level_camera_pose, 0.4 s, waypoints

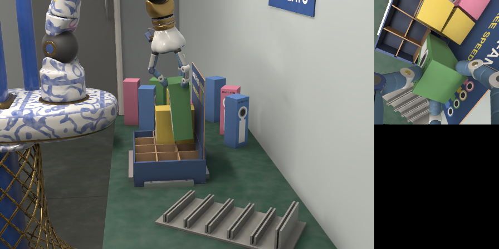R -30 289 1292, 19 97 13, 97 -20 10, 55, tips 0 -30 145, 34 17 146, -34 17 146. Base. Camera 569, 0 31 95, 100 0 0
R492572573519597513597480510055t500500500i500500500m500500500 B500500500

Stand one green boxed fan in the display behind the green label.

R493578574520597513597479508040t500502499i489496497m511496497 B500501500
